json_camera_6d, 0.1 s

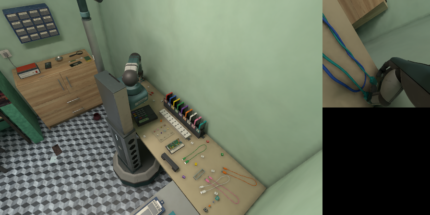R -228 -342 2036, 35 47 81, -51 -63 59, 16, tips 16 25 106, 17 69 107, 6 43 74. Base. Camera 1249, 1 -69 -73
{"arm": {"position": [-0.228, -0.342, 2.036], "rotation": [-0.786, 0.618, -0.020, -0.508, -0.628, 0.590], "gripper": 0.016, "thumb": [0.016, 0.025, 0.106], "index": [0.017, 0.069, 0.107], "middle": [0.006, 0.043, 0.074]}, "base": [0.000, 0.000, 0.000]}

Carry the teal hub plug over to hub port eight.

{"arm": {"position": [-0.236, -0.347, 2.041], "rotation": [-0.782, 0.623, -0.019, -0.515, -0.630, 0.582], "gripper": 0.016, "thumb": [0.017, 0.025, 0.106], "index": [0.017, 0.068, 0.108], "middle": [0.007, 0.044, 0.074]}, "base": [0.000, 0.000, 0.000]}
